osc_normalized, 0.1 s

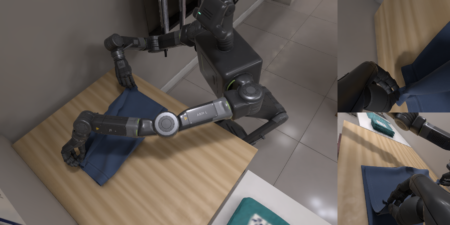R 443 -190 249, -12 21 -97, 11 97 20, 0, tips 15 45 121, 21 58 126, 4 56 125, -13 53 122, -27 53 109. L 767 123 221, 8 47 -88, -87 47 17, 0, tips 17 -46 121, 20 -59 126, 3 -54 124, -12 -50 122, -27 -52 109. Base. Camera 494 650 1110, -15 -56 -81, -94 34 -6

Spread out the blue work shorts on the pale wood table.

[0.005, -0.008, -0.033, 0.000, 0.000, 0.000, 1.00, 0.000, 0.000, 0.000, 0.000, 0.000, 0.000, 0.000, 0.000, 0.000, 0.000, 0.000, 0.000, 0.000, 0.000, 0.000, 0.003, -0.006, -0.018, 0.000, 0.000, 0.000, 1.00, 0.000, 0.000, 0.000, 0.000, 0.000, 0.000, 0.000, 0.000, 0.000, 0.000, 0.000, 0.000, 0.000, 0.000, 0.000, 0.000, 0.000, 0.000]
